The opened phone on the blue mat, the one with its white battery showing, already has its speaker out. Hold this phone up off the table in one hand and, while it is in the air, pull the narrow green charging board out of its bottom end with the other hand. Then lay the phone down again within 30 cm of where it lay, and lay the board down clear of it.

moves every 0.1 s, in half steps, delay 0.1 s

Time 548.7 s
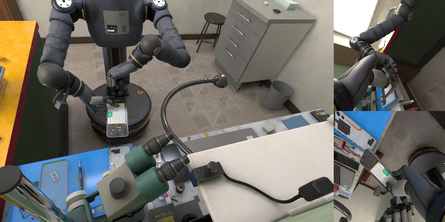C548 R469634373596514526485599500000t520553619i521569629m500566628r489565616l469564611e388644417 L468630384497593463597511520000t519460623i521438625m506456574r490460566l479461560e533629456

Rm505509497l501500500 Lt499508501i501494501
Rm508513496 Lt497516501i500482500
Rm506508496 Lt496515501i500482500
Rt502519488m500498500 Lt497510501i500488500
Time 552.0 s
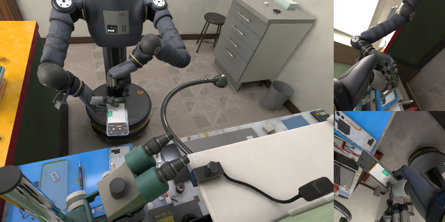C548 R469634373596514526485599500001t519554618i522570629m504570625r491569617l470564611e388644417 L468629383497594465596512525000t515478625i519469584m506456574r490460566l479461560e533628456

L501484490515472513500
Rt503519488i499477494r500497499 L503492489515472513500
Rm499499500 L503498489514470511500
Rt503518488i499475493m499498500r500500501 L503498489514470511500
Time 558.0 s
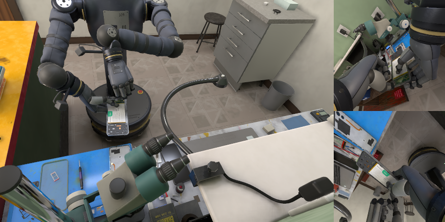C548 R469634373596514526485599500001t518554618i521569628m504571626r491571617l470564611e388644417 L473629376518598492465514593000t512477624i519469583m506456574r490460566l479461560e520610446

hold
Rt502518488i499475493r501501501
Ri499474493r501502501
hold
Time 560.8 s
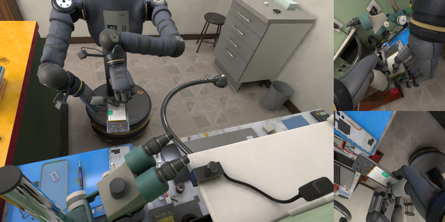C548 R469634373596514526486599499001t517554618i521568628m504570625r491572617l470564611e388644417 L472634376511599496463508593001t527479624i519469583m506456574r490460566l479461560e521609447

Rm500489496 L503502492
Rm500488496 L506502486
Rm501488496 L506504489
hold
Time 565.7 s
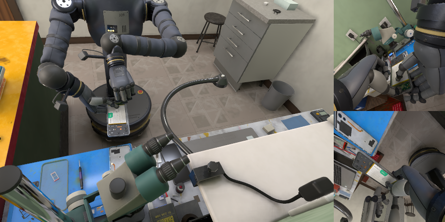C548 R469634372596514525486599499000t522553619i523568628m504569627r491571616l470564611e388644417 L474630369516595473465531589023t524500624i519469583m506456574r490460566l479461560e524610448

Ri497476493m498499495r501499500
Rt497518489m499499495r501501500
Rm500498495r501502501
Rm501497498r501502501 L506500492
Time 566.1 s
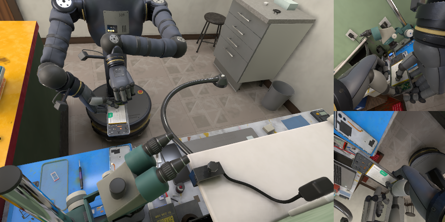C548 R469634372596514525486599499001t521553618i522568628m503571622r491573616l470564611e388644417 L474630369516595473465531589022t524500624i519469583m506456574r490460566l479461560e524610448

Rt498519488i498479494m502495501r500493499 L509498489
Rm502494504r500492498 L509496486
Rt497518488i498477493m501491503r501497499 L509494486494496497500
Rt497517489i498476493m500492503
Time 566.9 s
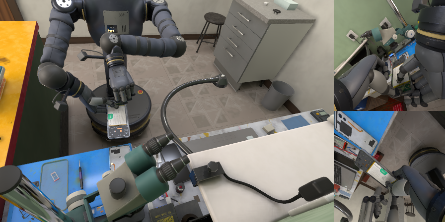C548 R469634372596514525486599499000t523554618i523569628m503569627r490569616l470564611e388644417 L474629368517595473465532588026t523503623i519469583m506456574r490460566l479461560e523609447

Ri497475493m499507496r501503500
Rm501505496r502504501 L507502493
Rt496518489i499479495m502499500r501496499 L509502489
Rm501496502 L509502486
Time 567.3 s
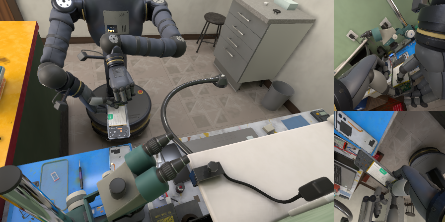C548 R469634372596514525486599499002t522555618i522570629m504574623r491571616l470564611e388644417 L474629367517595473465532588024t524501624i519469583m506456574r490460566l479461560e523609447

L509504486
Rt495516489i498475493m500497501r501501500 L509504486
Rt495515490
Ri497474493 L507502490
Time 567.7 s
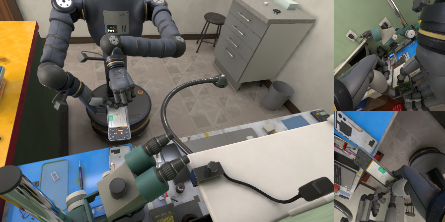C548 R469634372596514525486599499001t522556618i523571629m504572625r491571616l470564611e388644417 L474630366517595473465532588027t523504623i519469583m506456574r490460566l479461560e523609447

Rm500496500r500501500
Ri497474493m499494500r500502500 L507502493
Rt495515490i498473493m499493500r500503501
Rt496517489i498477495m499493499r500495499 L507502496
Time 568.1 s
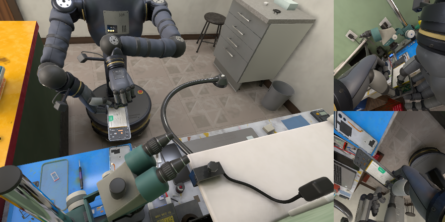C548 R469634372596514525486599499000t522555618i523571629m504570626r491572616l470564611e388644417 L474630366517595473465532588027t523504623i519469583m506456574r490460566l479461560e522609447

Ri497477494m499493497 L506502503
Rt496517488i497477494m499493496 L503502511
Rt495516489i498473492m500494495r501503500 L500502520496498499500e513498504
Rt495516490m501496495r501505501 L497502525
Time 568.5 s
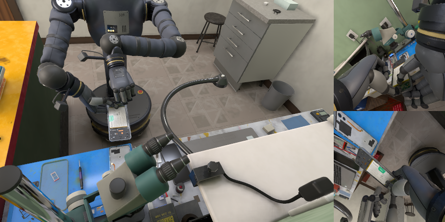C548 R469634373596514526486599499000t522555618i522570629m503569625r491569616l470564611e388644417 L474630369517595472465532588018t524495624i519469583m506456574r490460566l479461560e524609448

Ri498473492r501506501 L497500528
Rt497519488i498477494m502497499r500495499 L496496527
Rm501497501 L496486521
Rm500498504 L497476517t498497500
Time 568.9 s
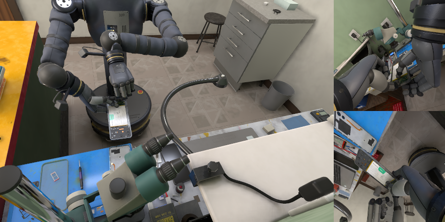C548 R469634373596514526486599500000t521555618i522570629m505569624r491569615l470564611e388644417 L473629374517594471465533587003t526480624i519469583m506456574r490460566l479461560e525609448

Rt497517488i498475493m499498504r501501500 L497472511
Rt497517489m498500504 L499474507t499500500
Rm498500501r501502500 L499478504
Rt499518488i500477494m498500498r500497499 L500482503
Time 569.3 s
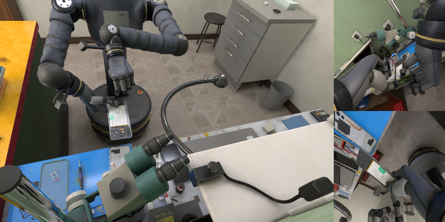C548 R469634373596514526485599500000t520555618i520570629m504570629r491569615l470564611e388644417 L472623376517594471465533587002t524479624i519469583m506456574r490460566l479461560e525607448

Rm499499497
Rt498517489i500475493m500500498r500502501
Rt498516489i499474492m501500497r501504501
Rm501500497r501505501
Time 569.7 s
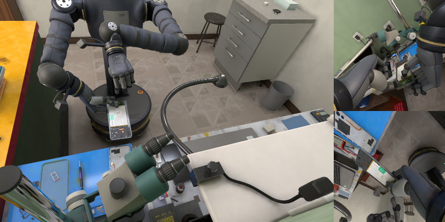C548 R469634373596514526485599500000t520555618i521570628m504570625r491570616l470564611e388644417 L473622376518594471465534587002t524479624i519469583m506456574r490460566l479461560e525606448

Rt499518488i499478494m501500497r500496499
Rm500499499
Rm499499502 Lt492511501i501485528
Rt498517489i499475493m499499503r501501500 Lt492519501i499444543
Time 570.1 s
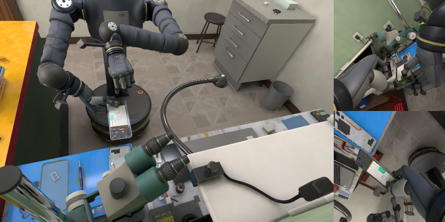C548 R469634373596514526485599500000t520555618i521570628m505570624r491568615l470564611e388644417 L473622376518594471465534587005t522482624i520467592m506456574r490460566l479461560e525606448

Lt494525500i496439535
Rr501502500 Lt499519499i496452510
Rt499518488i500478494r500498499 Lt500513498i497477497
Rm500499499 Lt499507499i499487497
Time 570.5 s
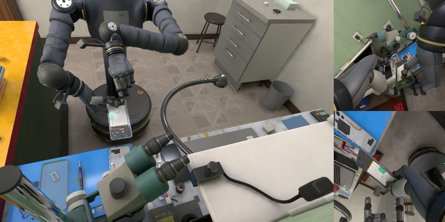C548 R469634373596514526485599500000t520555618i520570628m504571626r491569615l470564611e388644417 L473622376518594471465534587064t517508624i516402626m506456574r490460566l479461560e525606448

Rt498517489i500475493r500501501 Lt498505499i499493498
Rt498516490i500474493r500504501
Rr500505501
Rt499518488i499477494m499499500r500496499
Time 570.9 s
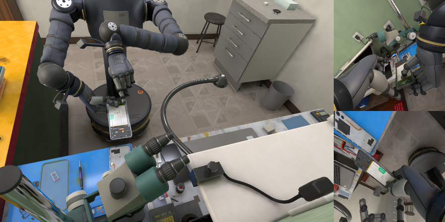C548 R469634373596514526485599500001t520555618i522570628m504571625r491571616l470564611e388644417 L473622376518594471465534587072t515512623i515395624m506456574r490460566l479461560e525606448

Rr500495499
Rm499498500 L499498504500504500500t500492502i500514502
Rt498517490i500475493m499498500r501503501 L497498506500510497500t500488502i500518502
Rt498516490i500474493r501505501 L496498510501520493500t500488501i500515501
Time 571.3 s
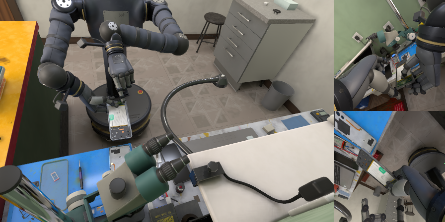C548 R469634373596514526485599500000t520555618i521570628m504570626r491568616l470564611e388644417 L472622376517594470468534588058t515505625i515407626m506456574r490460566l479461560e526606448

Ri499473492r501506501 L493498516501528490500t500489500i500511500
Rt499518488i499478494m500499499r500496499 L493496518501532487500t500491500i500511500
Rm500499498 L493496518501534487500t500490500i500509500e534492514
Rm501499498 L491496517503536489500t500490500e530488513
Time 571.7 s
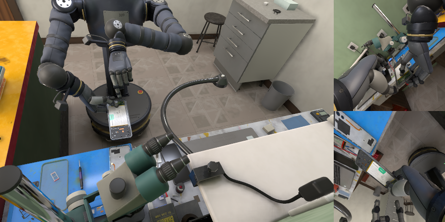C548 R469634373596514526485599500000t520555618i521570628m504570625r491568616l470564611e388644417 L471621380518593468492534594038t515492625i515422626m506456574r490460566l479461560e532606451

Rt498517489i499475493r501502500 L493496518503536489500t500491500
Ri499474493r501504500 L493496518501534487500t501488499i501516497m500500499r500500499l500500499
Rm500499501 L493496518501534487500t500500499i499500500m500501500r499500500
Rt499518488i500477494m499499502r500496499 L493498518503534489500t500501500m500500501
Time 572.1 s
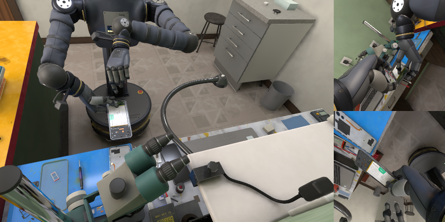C548 R469634373596514526485599500000t520555618i521570629m505570624r491571616l470564611e388644417 L469621383518592464520532593022t515481624i516431625m506457574r490460566l479461559e538605453

Rm498499503 L494496517503534489500i499492501m500500501r500500501
Rm498498502 L494498514503534489500
Rt498517489i499474492m499499500r500503501 L494498511501534487500
Rm500500498r501505501 L494500506501536487500
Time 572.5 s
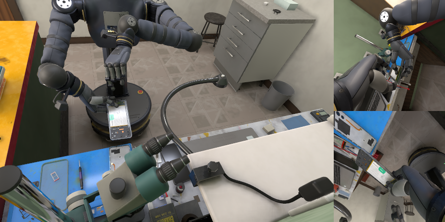C548 R469634373596514526485599500000t520555618i522570629m503570627r491568616l470564611e388644417 L467620386517591461545527585029t515484625i515423626m506457575r490460566l479461559e542604456

Rt498516490i498473492r501506501 L497502500503534489500e516488510
Rt499518488i498478494r500496499 L500504497503534489500
Rm500499499 L499504499503534489500
L499506499503534489500
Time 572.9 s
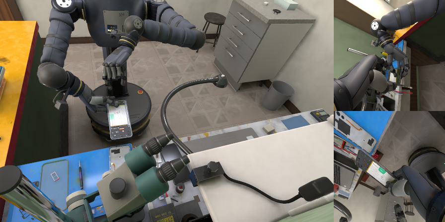C548 R469634373596514526485599500000t520555618i520570628m504570625r490568616l470564611e388644417 L467621386515590459568521571029t515484625i515423626m506457575r490460566l479461559e545602458

Rt499517489i500475493r501502500 L499504496501536487500
Rt498516490i500474493r501504501 L499504496501536487500
Rt499518488i500477494r500498499 L499502499501534487500
L499502499503534489500
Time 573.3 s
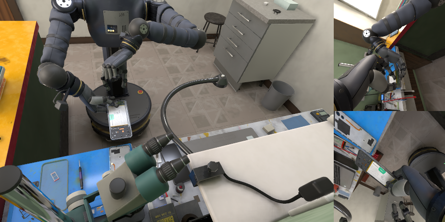C548 R469634373596514526485599500001t520555618i521570628m504571625r491569616l470564611e388644417 L467622385513589457585512551029t515484625i515423626m506457575r490460566l479461559e546602459

Rm500499500 L499504496503534489500
Rt498517489i500475493r501502501 L501514487503530489500
Ri500474493 L504530476500522492500
Rr501502501 L506538472500514494500
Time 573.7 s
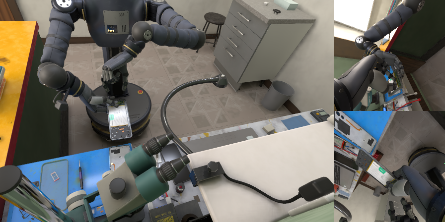C548 R469634373596514526485599500001t520555618i521570628m504571625r491570616l470564611e388644417 L467625382510589456595505532029t515484625i515423626m506457575r490460566l479461559e544603458

Rt498516490r500502500 L507532476
Ri498473492m499498500r500503500 L504520484
Rt499518488i499477494m499497500r500496499 L501514490
L501508493
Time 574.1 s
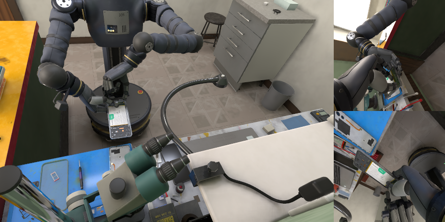C548 R469634373596514526485599500000t520555618i521570628m504570626r491570616l470564611e388644417 L468631378510589456596504529029t515484625i515423626m506457575r490460566l479461559e542606457

Rm499497499r500496499
Rt499517489i499474493r501502500
Ri498474492r501504501
Rt498517490i498473492m500499499r501505501
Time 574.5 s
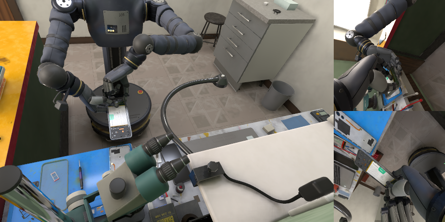C548 R469634373596514526485599500000t520554618i521569629m503570625r491570616l470564611e388644417 L468631378510589456596504529029t515484625i515423626m506457575r490460566l479461559e542607456

Rt499518488i499477494r500496499
Rm501499499
Rm501500500
Rt499517489i500475493r501502500
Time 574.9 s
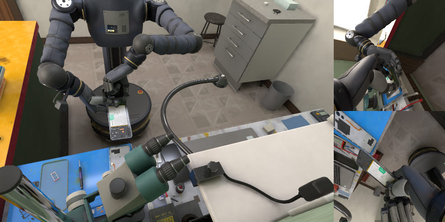C548 R469634373596514526485599500000t520555618i520570629m505570625r491568615l470564611e388644417 L468631378510589456596504529029t515484625i515423626m506457575r490460566l479461559e542607457

Rm500501501
Rt498517489m499501501
Rt499518488i499477494m498500501r500497499
Rm499499500
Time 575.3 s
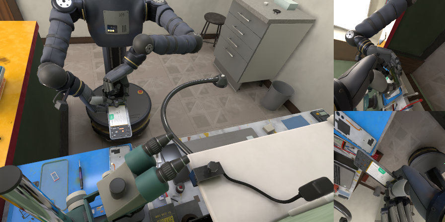C548 R469634373596514526485599500001t520555618i521570629m504571626r491569615l470564611e388644417 L468631378510589456596504529029t515484625i515423626m506457575r490460566l479461559e542607457

Rt499517489i499475492r500502501
Ri499474492m500499499r500505501
Rt498516490i499473492r500505501
Rt499518488i499478494r500495499
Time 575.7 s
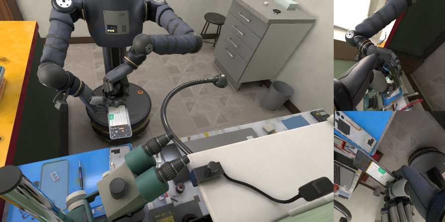C548 R469634373596514526485599500001t520554618i522569628m504571625r491572616l470564611e388644417 L468631378510589456596504529029t515484625i515423626m506457575r490460566l479461559e542607457

hold
Ri499477494m500498499
Rt498517489i499474493m500499500r501502500
hold
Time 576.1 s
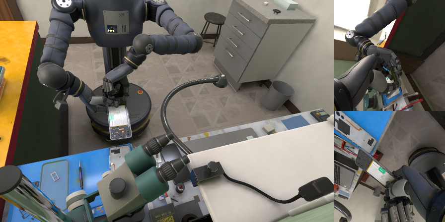C548 R469634373596514526485599500000t520555618i522570628m504570625r491569616l470564611e388644417 L468631378510589456596504529029t515484625i515423626m506457575r490460566l479461559e542607457

hold
Rt499518488i499477494m499498500r500496499
hold
Rt499517489i498475493m499497499r500501500 L499502501
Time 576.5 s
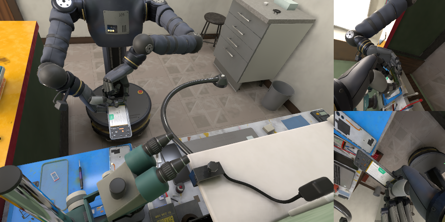C548 R469634373596514526485599500000t520555618i522570629m504570626r491568616l470564611e388644417 L468631378510589456596504529029t515484625i515423626m506457575r490460566l479461559e542607457

Rt498517489i498474492r501504501
Rt498516490i498473492r501506501 L499504501
Rt499518488i500477494m500499499r500497499 L500506503
L500508503
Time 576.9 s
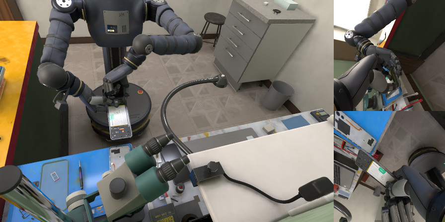C548 R469634373596514526485599500000t520555618i520570628m504569625r491571616l470564611e388644417 L468632378510589456596504529029t515484625i515423626m506457575r490460566l479461559e542607457

Rr500495499 L499508501
Rt499517489i499475493r501501500 L499506501
Rm501500500r501503501 L499504501499500499500
Ri498474493m500500501
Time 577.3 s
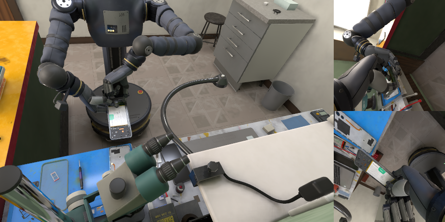C548 R469634373596514526485599500000t520555618i522570629m504571625r491570616l470564611e388644417 L467633378510589455596503529028t515483625i515424626m506457575r490460566l479461559e543608457

Rm500499501r500502501
Rt499518488i499478494m499498500r500495499
Rm499496499
Rt500517489i500475493m499496499r500499499
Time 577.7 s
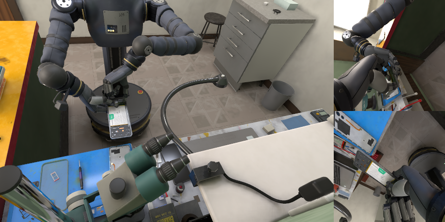C548 R469634373596514526485599500000t520555618i521570629m504570626r491569616l470564611e388644417 L467633378511589455596503529028t515483625i515424626m506457575r490460566l479461559e543608457

Rt499517489m499496498r501501500 Lt501500499i501499499
Ri499474493
Ri498474492r501502500
Ri498473492m500496498r501503500
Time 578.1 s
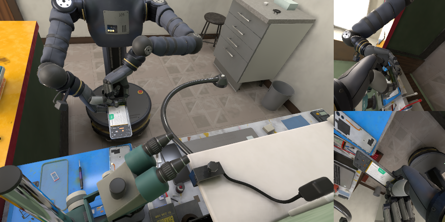C548 R469634373596514526485599500000t520555618i521570628m504570625r491571616l470564611e388644417 L468633378511589455596503529028t515483624i515423625m506457575r490460566l479461559e543608457

Rt499516490r500504501 Lt500496500i500503500m500500499r500500499
Rt500518488i500477494m501496499r500495499 Lt501489499i501510499m500500497r500500497l500499498
L501502501499500501500t502477496i502521496l501500497
Rm501496500 L500506503496500501500t504467490i504531490m500500497r500500497l501499497
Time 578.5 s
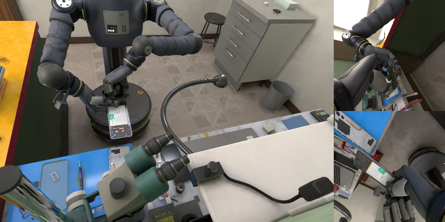C548 R469634373596514526485599500000t520555618i522570629m504570625r491569616l470564611e388644417 L468633378510589455596504529023t514479624i516426625m506456572r490460564l479461557e543608457

Rt499517489i499475493m500497500r501501500 L500506503496500501500t503473493i503525493m500500497r500500497l501499498
Rm499497500 L500506503497500500500t502481496i501518496m500500497r500500497l500500498
Ri498475493 Lt502486497i500512498m500500497r500500497l500500498
Rm498496499 Lt503490498i501508499m500500497r500500497l500500498
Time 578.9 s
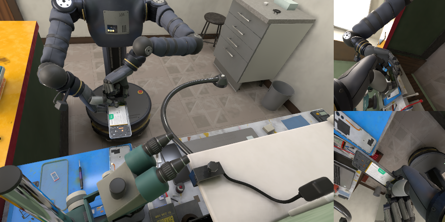C548 R469634373596514526485599500000t520555618i522570629m504571626r491571616l470564611e388644417 L467634378510587452596505529023t513479624i515427625m506456568r490460560l479460554e544609458

Rm498495498r500501500 Lt502493499i501505499m500500497l500499498
Rt499516490i499474493r500502500 Lt502496499i501504499m500500497r500499498l500499498
Ri499473492m499495497r501503500 Lt502497500i501502500m500499498l500499499
Rm500494497r501505501 Lt501498500i500501500m500499500r499498500l500500501
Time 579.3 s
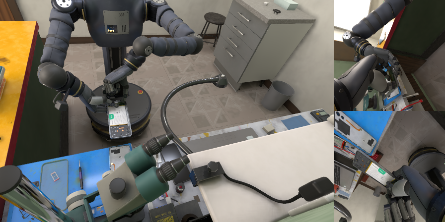C548 R469634373596514526485599500001t519555618i520570629m503571625r490572616l470564611e388644417 L467634378510587452596505529023t514479624i515426625m506456565r490459558l478459552e544609458

Rm501494497r501505501 Lt501499500m500500503r499499502l500501502
Rt501518488i500478494m502493498r500493498 Lt501500500i499500500r500500503l501501503
Rm502492498 Lt501495499i500504499
Ri500477494m502492499 Lt502492499i501507499m500500499r500500499l500499499
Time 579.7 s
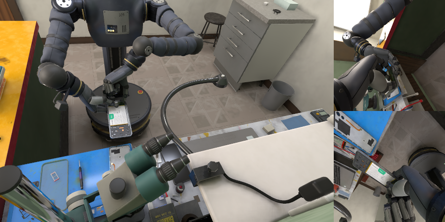C548 R469634373595514526485599500000t519555618i520570628m505570625r490570616l470564611e388644417 L467634378510587452596505529023t514479624i515426625m506456567r490459561l479460555e544609458

Rt500517489i500474493m501492500r501500500 Lm500500497r500499497
Rm499493500 Ll500499498
Rm498493499 Lm500499498r500499498l500499498
Rm497494498 Li501507499m500499498r500499498
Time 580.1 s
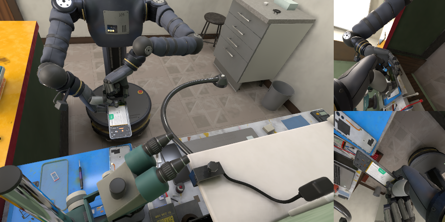C548 R469634373595514526485599500000t520555618i521570629m505570627r491570616l470564611e388644417 L468634378510587452596505529023t513479624i515427625m506456564r490458558l478459552e544609458

Rt499517489m497494496r500501500
Rt499516490i499474492m498495495r500502500 L500502500t502490499i501509499
Ri499473492m499495495r501503500 L501500499t502490498l500500499
Rt500518488i499477494m501495495r501495499 L501496499
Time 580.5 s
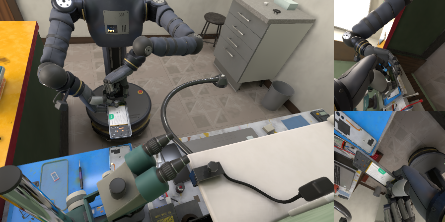C548 R469634373596514526485599500000t520555618i522570628m502570624r490572616l470564611e388644417 L468634378510587453596505529023t514479624i515427625m506455563r490457556l478458551e544609457

Rm502495498 L501494499t502493499i501506499
Ri499477494m503495500 L500494500t502496499i501504499l501500500
Rt499517489i499474493m502496503r501501500 L500494503t501497500i500503500m500500501r500500501l501501501
Ri499474492m501496504r500504501 L499492504t501498500i500502500m500501503r500501502l501501502
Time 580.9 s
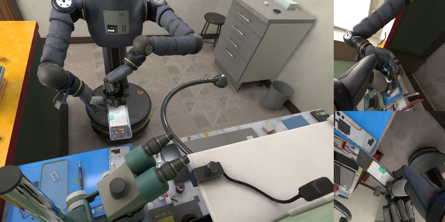C548 R469634373595514526485599500000t520554618i521570629m505569625r491568615l470564611e388644417 L468633378510587453596504529023t514479624i515427625m506455563r490457556l478458551e544608457

Rt499519488i499477494m500498504r500498499 L499492504t501494499i500505499e504486501
Rm498499502 Lm500500501e501490501
Rm496500499 L501496501t500503500i500498500m500500506r500501505l500501505
Rm496502496 Lt500505501i500496501
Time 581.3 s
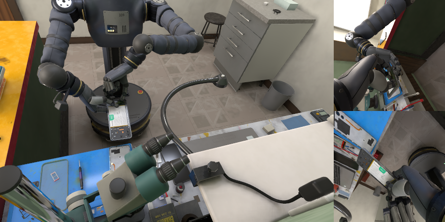C548 R469633373596514526486599500000t520555618i521570629m504569628r491567615l470564611e388643417 L467631378510587453596505529017t515475623i515431625m506456567r490458560l479460554e544606458

Rt499517489i499474493m496507496r500503501 Lm500500506l500501503
Rm497508496r501505501 Lm500501504r500500502l500500502
R500500500t499518488i500477494m500501498r501498500 L500500500m500500502r500500502
Rm502496500r501496499 Lm500500501l500500502
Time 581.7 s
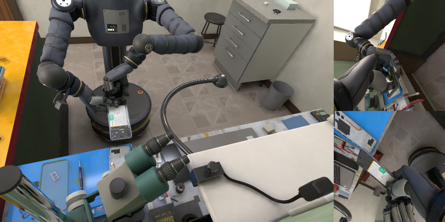C548 R469634373596514526485599500003t520555618i520570629m502575623r490570615l470564611e388643418 L468632379510587453596505529023t515479624i515427625m506457573r490459564l478460558e544607458

Rm502495502 Lr500500502
Rt499517489i499474493r501503501 Lm500500501r500501501
Lr500501501l501501501
L500500500
